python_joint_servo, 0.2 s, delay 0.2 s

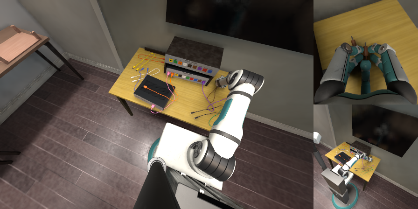R joints 8 72 72 48 -14 107, 841 -155 776, 67 -27 -69, -74 -33 -59, 26, tips 0 -22 146, 21 -7 147, 12 15 146, 12 -17 93, -14 -5 146. Torso joints 714. Base. Camera 0 209 1637, 39 16 -91, 37 -93 0
arm.servo_j([0.142, 1.250, 1.259, 0.830, -0.236, 1.873])
arm.gripper.move(0.026)
arm.move_thumb(0.000, -0.022, 0.146)
arm.move_index(0.021, -0.007, 0.147)
arm.move_middle(0.012, 0.015, 0.146)
arm.move_ring(0.012, -0.017, 0.093)
arm.move_little(-0.014, -0.005, 0.146)
torso.move(0.714)
base.move(0.000, 0.000, 0.000)

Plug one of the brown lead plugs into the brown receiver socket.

arm.servo_j([0.143, 1.256, 1.252, 0.835, -0.236, 1.868])
arm.gripper.move(0.021)
arm.move_thumb(0.000, -0.021, 0.147)
arm.move_middle(0.006, 0.011, 0.147)
arm.move_ring(0.012, -0.017, 0.094)
arm.move_little(-0.015, -0.005, 0.147)
